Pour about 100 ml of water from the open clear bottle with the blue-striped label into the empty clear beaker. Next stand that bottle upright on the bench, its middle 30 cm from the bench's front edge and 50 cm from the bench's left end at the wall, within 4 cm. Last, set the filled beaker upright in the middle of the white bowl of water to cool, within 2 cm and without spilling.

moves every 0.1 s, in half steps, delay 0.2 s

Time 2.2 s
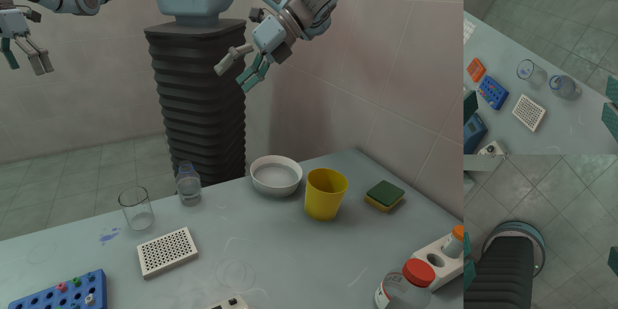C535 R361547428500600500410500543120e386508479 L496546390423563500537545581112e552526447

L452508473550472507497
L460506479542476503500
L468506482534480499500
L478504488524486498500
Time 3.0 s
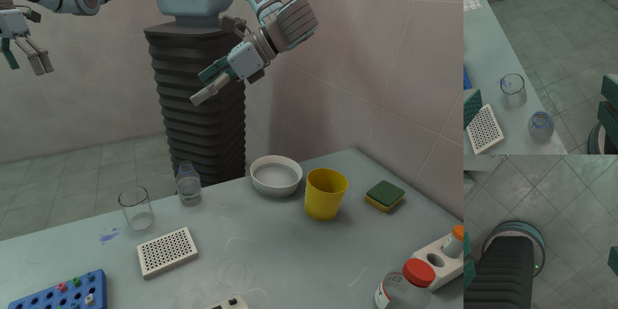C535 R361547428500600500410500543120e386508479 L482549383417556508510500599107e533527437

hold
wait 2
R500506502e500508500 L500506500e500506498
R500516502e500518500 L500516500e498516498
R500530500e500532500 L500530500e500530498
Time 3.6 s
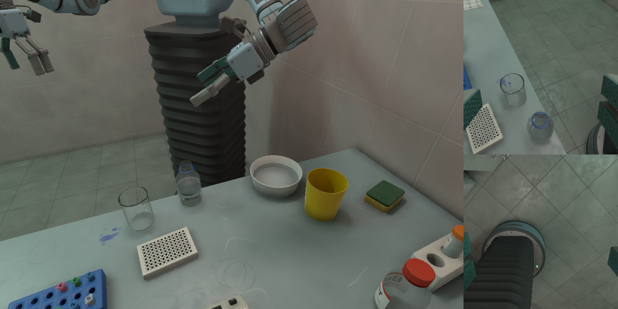C535 R361547428500600500410500543120e386508479 L482549383418556508510500599107e533528438

R500540500e500540500 L500540500e500540500
R500552500e500548500 L500552500e498546500
R500550500e500548500 L500550500e498546500
R500548500e500546500 L500548500e500546500
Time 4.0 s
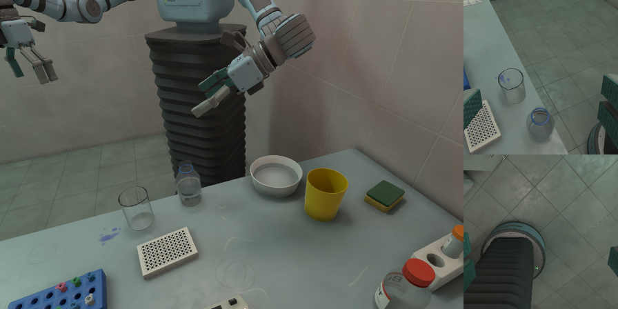C535 R361555428500600500410500543120e386516479 L482557383417556508510500599107e533535438

R500544500e500544500 L500544500e500544500
R500540502e500542500 L500538500e500542498
R500540502e500542500 L500540502e500542498
R500540500e500542500 L502540502e500542500
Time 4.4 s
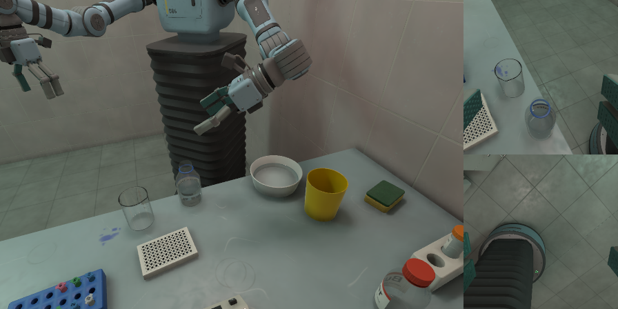C535 R361565428500600500410500543120e386526479 L482567383417556508510500599107e533544438

R500542500e500542500 L500540500e500542500
R500542500e500544500 L500542500e500542498
R500544500e500544500 L500544500e498544500
R500542500e500542500 L500542500e500544500
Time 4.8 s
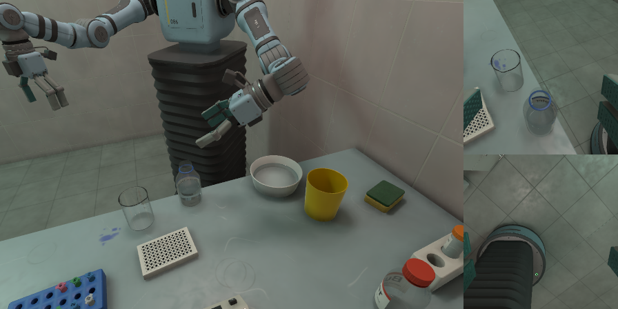C535 R361574428500600500410500543120e386535479 L482576383418556508510500599107e533553438

R500540500e500542500 L500540500e500542498
R500542502e500544500 L500542502e500544500
R500540500e500542500 L500540502e500542500
R500542500e500542500 L500540500e500542500
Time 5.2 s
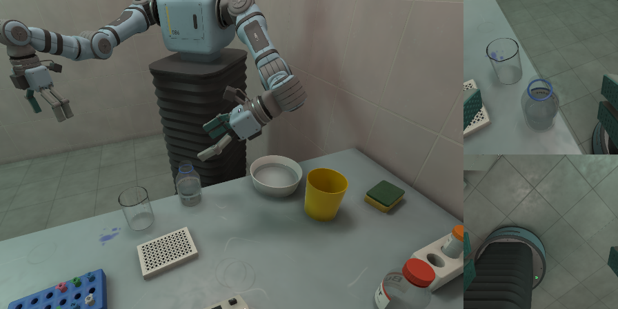C535 R361583428500600500410500543120e386543479 L482585383418556508510500599107e533562438

R500540500e500542500 L500540500e500542498
R500532502e500540498 L500534500e500540498
R500520500e498528498 L500522500e500530498
hold
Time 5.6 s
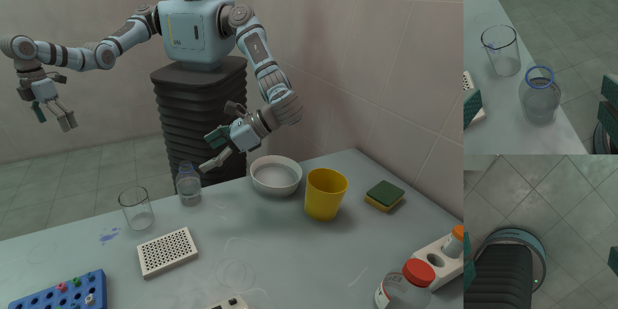C535 R361591428500600500410500543120e386552479 L482593383418556508510500599107e533571438

R500502500
L500500502
hold
hold
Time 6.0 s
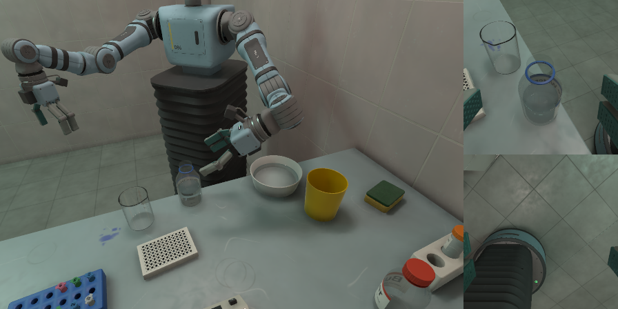C535 R361591428500600500410500543120e386553479 L482594383418556508510500599107e533572437

L492512502
L484524502
L468546502
L456564505
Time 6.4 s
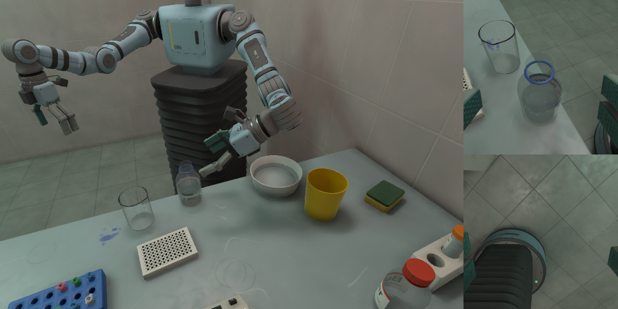C535 R361592428500600500410500543120e386553479 L480596383417556508510500599107e532573438

L444580507
L440586507
L450572505
L464550505
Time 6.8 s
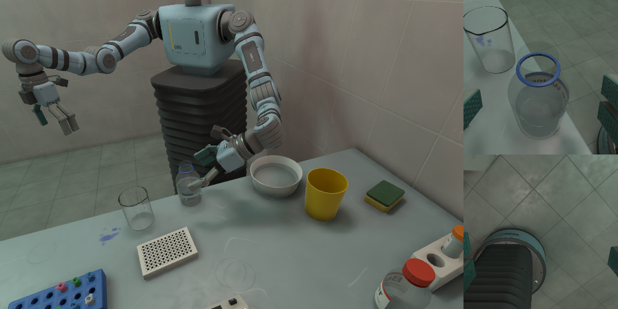C535 R361592428500600500410500543120e386553479 L470611384417555509511500599107e524579439

L480530502
L490516502
L498506500
hold
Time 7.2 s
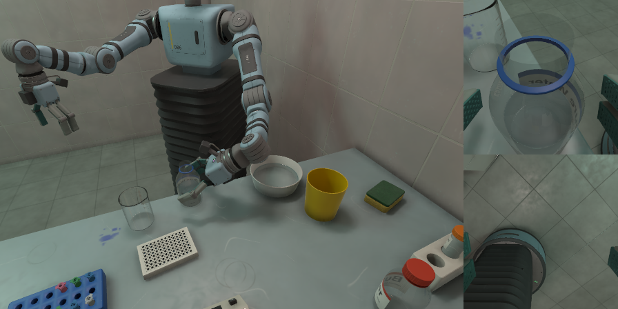C535 R361592428500600500410500543120e386553479 L465618385417556508510500599107e519580440

hold
hold
L500500500502500500460
L500500500502500500460
L500500500500500500460
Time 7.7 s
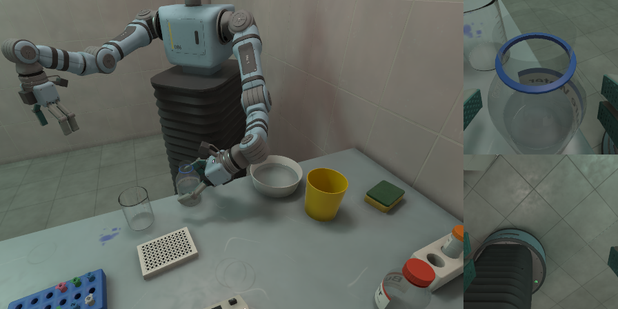C535 R361592428500600500410500543120e386553479 L465619385417556508510500599106e519580439

L500500500500500500462
hold
hold
hold
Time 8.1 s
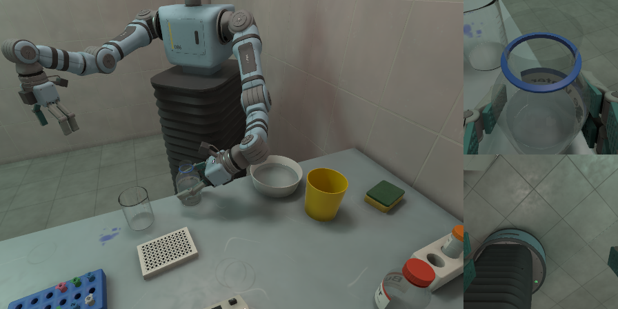C535 R361592428500600500410500543120e386553479 L465618385417556509510499599066e519580439

hold
L500494502
L500486502
L500464500498498500500
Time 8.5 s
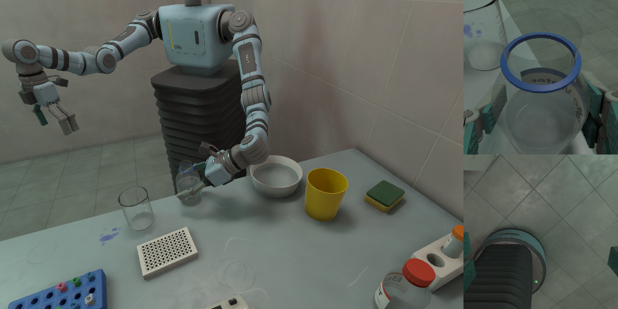C535 R361592428500600500410500543120e386553479 L465618385417556509510499599066e519580439

L498444498496496500500
L498426498490494496500
L498418494480494494500
L490426482472492490500
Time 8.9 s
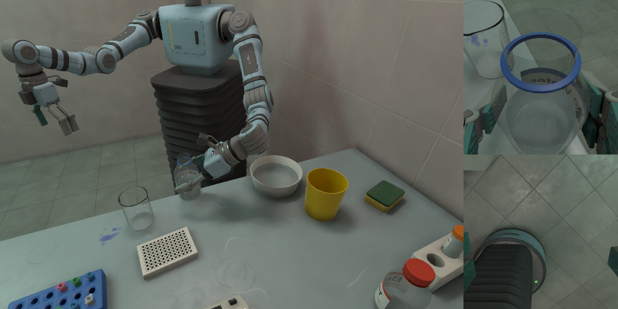C535 R361592427500600500410500543120e386553479 L464608384419558504507503600066e522581441

L482440468468492488500
L475456454466492487500
L473472448464490487500
L471482446464490485500
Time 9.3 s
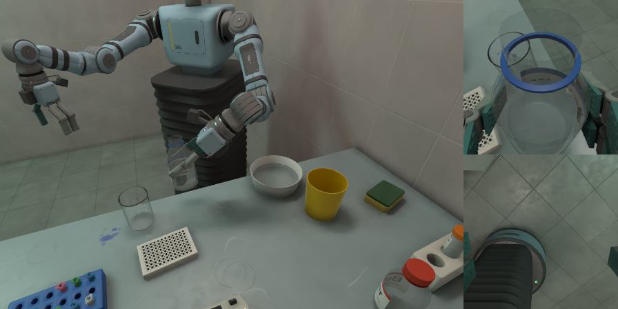C535 R361592428500600500410500543120e386553479 L462596378424564487503524597066e521580440

L471488446464490485500
L473494448466490483500
L473498448466490483500
L471500446464490481500
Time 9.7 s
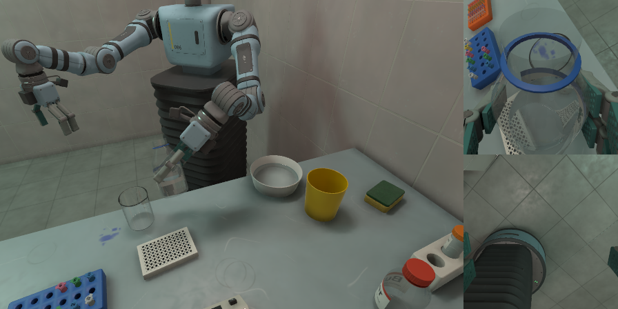C535 R361592427500600500410500543120e386553479 L456594367433566466501546589066e512580439

L471504444464492481500
L471508444466492481500
L471516444468492480500
L473530452470492480500
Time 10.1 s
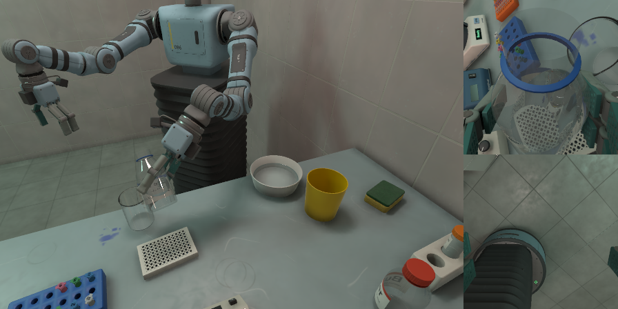C535 R361592427500600500410500543120e386553479 L450595355445564447504566575066e501579439

L479542464474492482500
L490540480480496488500
L498532494488498492500
L502518502
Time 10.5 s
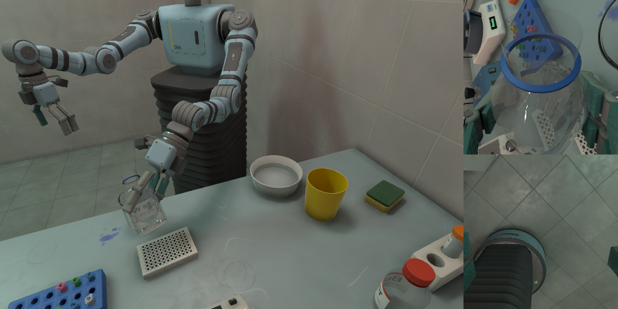C535 R361592427500600500410500543120e386553479 L445602347454559433509578562066e494578441

hold
L500500502
hold
L500500500498500500500
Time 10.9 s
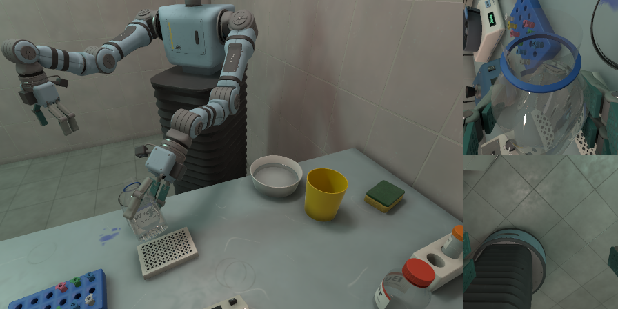C535 R361592427500600500410500543120e386553479 L446604347456558432510579561066e494579442

L498500502494500496500
L498502504488500492500
L496504506482500488500
L498506506478500484500
